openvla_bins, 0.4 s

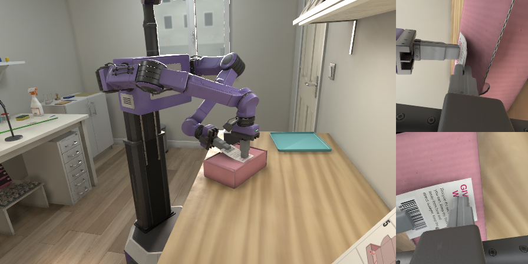R 180 86 937, 5 94 33, 73 20 -66, 0. L 117 65 994, 71 45 -55, -15 85 50, 0. Base. Camera 1305, -5 -94 -33

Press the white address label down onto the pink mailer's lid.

128 130 129 128 128 128 0 128 128 128 128 128 128 0 128 128 128
